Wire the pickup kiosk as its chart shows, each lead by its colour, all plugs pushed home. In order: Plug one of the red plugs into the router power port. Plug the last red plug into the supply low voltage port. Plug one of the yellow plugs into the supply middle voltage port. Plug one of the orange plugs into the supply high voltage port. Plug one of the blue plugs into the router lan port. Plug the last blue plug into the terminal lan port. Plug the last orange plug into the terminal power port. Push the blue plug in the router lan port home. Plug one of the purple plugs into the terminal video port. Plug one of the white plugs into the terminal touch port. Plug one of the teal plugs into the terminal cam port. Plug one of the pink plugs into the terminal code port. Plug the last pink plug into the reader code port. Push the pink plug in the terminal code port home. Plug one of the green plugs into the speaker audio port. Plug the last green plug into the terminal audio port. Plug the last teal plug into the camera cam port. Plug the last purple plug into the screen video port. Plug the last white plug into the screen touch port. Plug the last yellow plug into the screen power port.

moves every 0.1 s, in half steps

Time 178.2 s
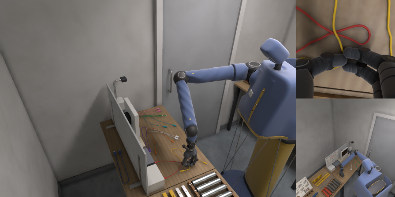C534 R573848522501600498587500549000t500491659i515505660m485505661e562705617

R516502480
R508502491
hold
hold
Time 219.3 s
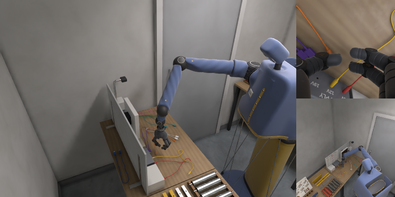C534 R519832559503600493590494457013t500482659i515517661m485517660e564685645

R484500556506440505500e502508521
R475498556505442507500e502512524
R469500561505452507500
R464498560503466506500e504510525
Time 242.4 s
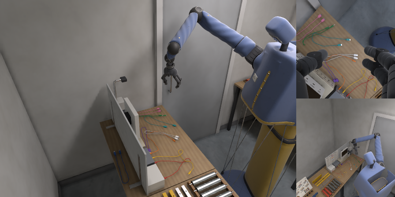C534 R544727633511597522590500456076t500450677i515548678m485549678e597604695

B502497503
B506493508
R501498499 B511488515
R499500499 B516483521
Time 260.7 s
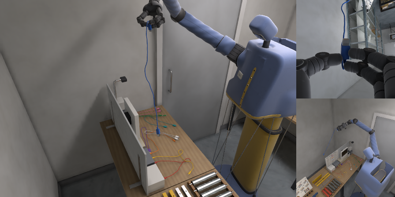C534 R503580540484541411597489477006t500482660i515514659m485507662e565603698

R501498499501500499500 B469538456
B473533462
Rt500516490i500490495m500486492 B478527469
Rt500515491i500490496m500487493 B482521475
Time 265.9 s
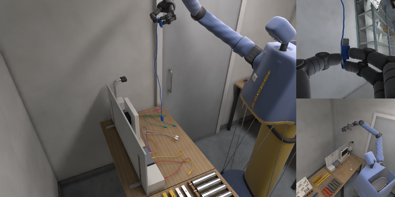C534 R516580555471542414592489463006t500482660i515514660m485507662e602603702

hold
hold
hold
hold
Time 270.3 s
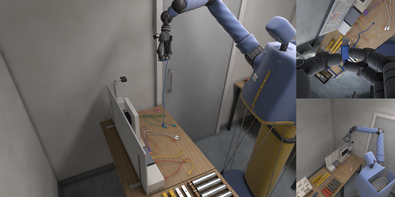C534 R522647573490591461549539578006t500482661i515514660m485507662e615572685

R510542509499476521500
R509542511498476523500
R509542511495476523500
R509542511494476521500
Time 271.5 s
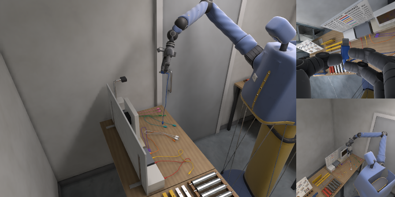C534 R525673580476580445493555583006t500482661i515514660m485507662e619592711

R506524505496492507500t500516490i500490495m500486492
R506522503497492506500
R506516503496494504500
R504512501497496503500
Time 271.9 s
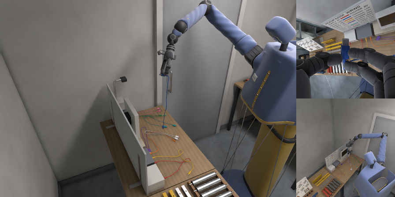C534 R525678581476578442486556582006t500482661i515514660m485507662e619597715

R504508501
R504508498499498501500
R504518498e490524507
R504536498503500500500e481538509
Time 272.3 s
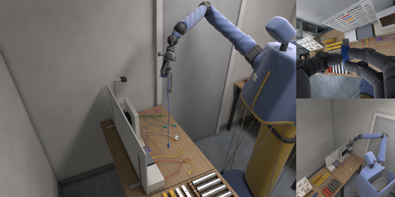C534 R525682582476577441484557581006t500482661i515514660m485507662e618599717

R503566497506500500500
R505592494507500498500
R515602492508500497500
R522594491510500498500t500517489m500486491e471522487
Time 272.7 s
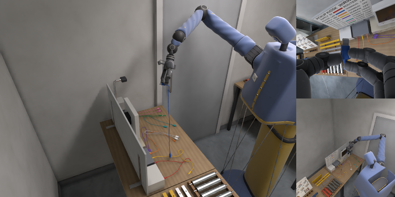C534 R526697582477580444484554583006t500482661i515514660m485507662e611607716

R518556492t500518488i500488494m500484490
R511516497503502500500t500520487i500487493m500483489
Rt500521486i500486492
Rt500518489i500488494m500485491
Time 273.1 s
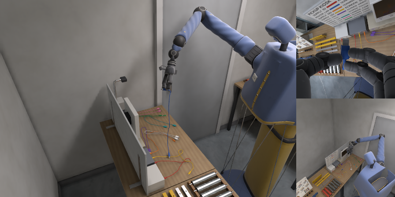C534 R528708581477582447485551585006t500482661i515514660m485507662e609608714

Rt500516490i500490495m500486492
R501498496
R501498496
R500498497
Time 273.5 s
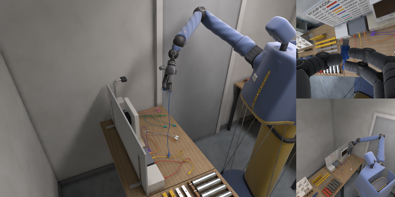C534 R528708581478582447486551585006t500482661i515514660m485507662e609608714

hold
hold
hold
R522536491506500500500
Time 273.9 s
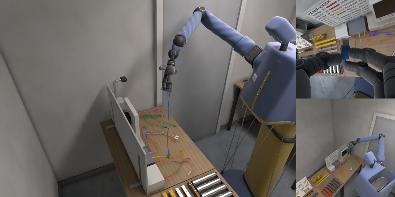C534 R528708581478582447485551585006t500482661i515514660m485507662e609608714

R543574483511500497500e467542491
R559588478513500495500t500517489i500489494m500486491e461548486
R566584479514500497500t500516490i500490495e465528479
R573576477514500497500t500517489i500489494e468510467
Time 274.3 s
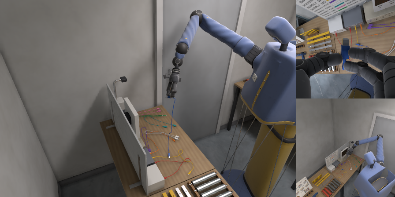C534 R538725578480587454487544589006t500482661i515514660m485507662e602614710

R577574476514502497500t500516490i500490495e464508459
R575572474514502497500e461508451
R573572474517500496500
R571574476517500496500
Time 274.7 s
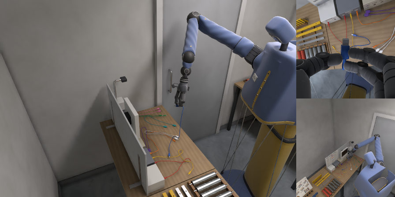C534 R554742573482591464488534593006t500482661i515514660m485507662e593614699

R573574477515500495500t500517489i500489494
R573574477515502495500t500516490i500490495e452516426
R573572477517502496500e450514413
R570574474517500496500t500517489i500489494e448522406
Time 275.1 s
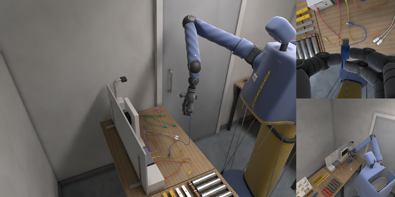C534 R567756569484595473490525596006t500482661i515514660m485507662e582617682

R567578472517500496500t500516490i500490495e448532400
R552582467515500495500e449544393
R534586460515502495500t500518489i500488494m500485491e450554389
R505588453517502496500t500517489i500489494m500486491e454556387
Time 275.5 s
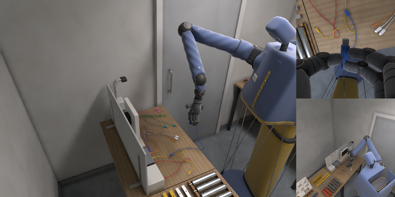C534 R579774563487598484491514599006t500482661i515514660m485507662e571625658

R481586450515500498500t500519488i500488494m500484490e463562393
R461580448513500498500t500520487i500486493m500483489e470582421
R448572447513500498500t500521486e473596440
R441570449513500498500
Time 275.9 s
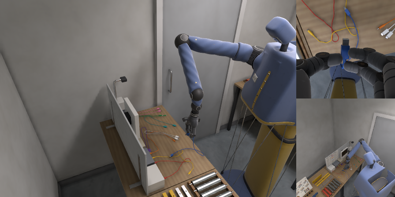C534 R573795551491599496491503600006t500482661i515514660m485507662e564642638

R440570447511500500500i500486492m500482488
R441570446510500501500
R440570444510500501500e493590434
R440570444508500500500e496594442
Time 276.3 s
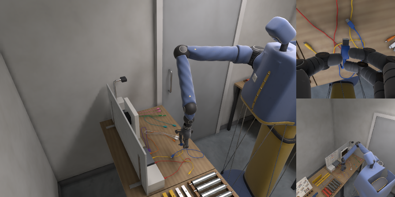C534 R559811540492600505491495599006t500482661i515514660m485507662e561657622

R438572449507502501500
R437570447e506574432
R438572446e508598453
R440572447e512598457
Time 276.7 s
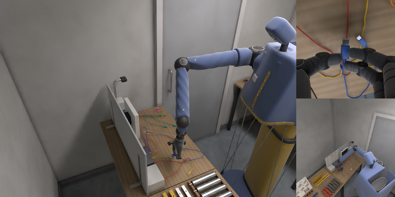C534 R546827529494599509492491599006t500482661i515514660m485507662e562676609

R443576453
R452576458e521586451
R465574467e523594467
R480556484e518570481
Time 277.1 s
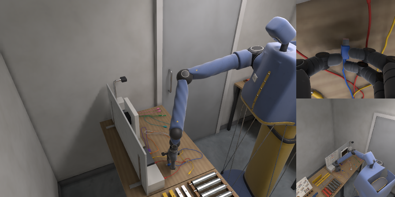C534 R536844520494599509492491599006t500482661i515514660m485507662e566694599

R491536495
R500516500
Rt500518489i500488495m500485491
hold
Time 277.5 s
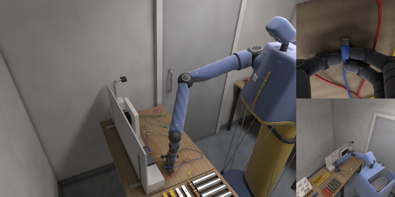C534 R535848520492599508492491599006t500482661i515514659m485507662e567699597

Rt500519488i500487494m500484490
R501498499t500521486i500486493m500482489
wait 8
Rt500518488i500488494m500486490
R503502500t500508493i500496497m500498495
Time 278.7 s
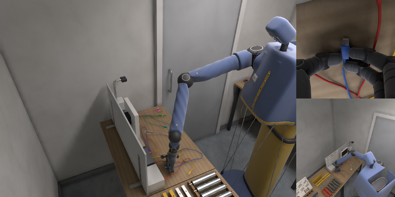C534 R535848520492599508492491599006t500482661i515514659m485507662e567698598

Rt500498497i500505500m500511498
R500502500t500494499i500507501m500512498
Rt500493500i500508502m500514500
Rm500507500
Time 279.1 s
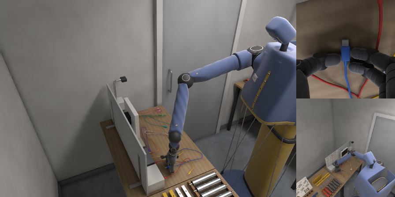C534 R534849520492599508492491599019t500478659i515520660m485519660e568699597

Rt500499500i500502501
hold
Ri500499500
R503498497
R504498496
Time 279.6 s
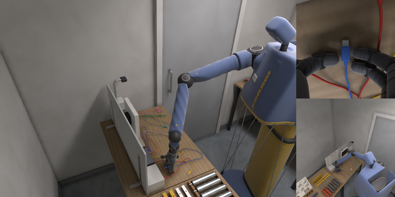C534 R535849519492599508492491599023t500477659i515522660m485522660e568699598

R503498494
hold
R503498494
hold
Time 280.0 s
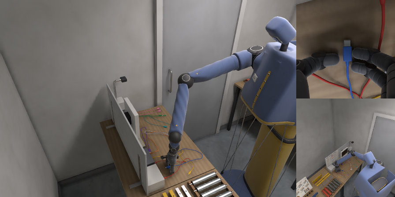C534 R535849519492599508492492599023t500477659i515522660m485522660e568699597

R503498494
hold
hold
hold
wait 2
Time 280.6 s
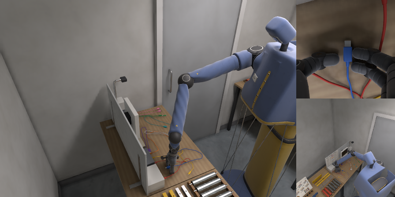C534 R535849518492599508492491599022t500477659i515522660m485522660e568699596

R504496501
hold
hold
R500494500
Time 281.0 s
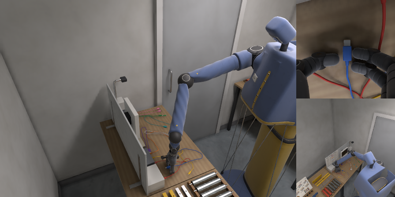C534 R535849519492599508492492599022t500477659i515522660m485522660e568699597

R501480499
R501462499
R503434500
R504412501
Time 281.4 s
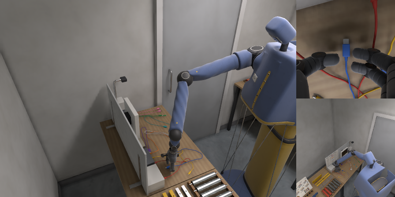C534 R535841519492599508492492599022t500477659i515522660m485522660e566694599

R501404499
R501412499
R501436499
R501460499
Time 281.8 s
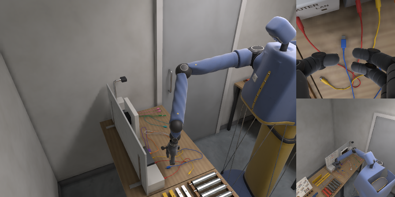C534 R535825519492599507492492599022t500477659i515522660m485522660e563682603

R503482497
R501492499
hold
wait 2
R503496497
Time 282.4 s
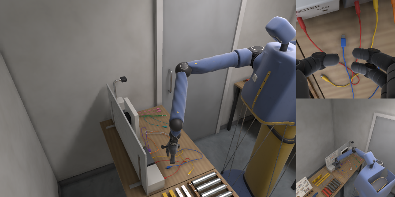C534 R535821519492599508492492599022t500477659i515522660m485522660e563680604

Re500506494
hold
R503498500e499512499
Re499512501
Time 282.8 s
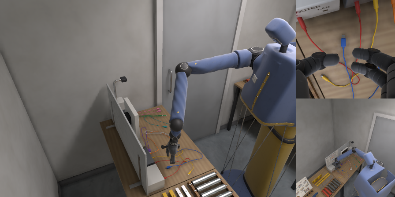C534 R535821519492599508492492599022t500477659i515522660m485522660e563680604

Re497514503
Re497514500
Re499518504
Re499516501
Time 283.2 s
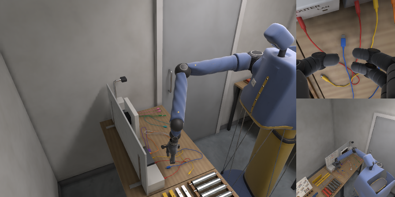C534 R535821519492599508492492599022t500477659i515522660m485522660e562683605

Re497514500
Re499522504
Re499520504
Re499518501
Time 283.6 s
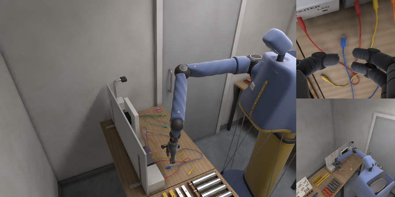C534 R535821519492599508492492599022t500477659i515522660m485522660e562686607

Re500514500
Re500516500
R504500498e501516499
Re501516499
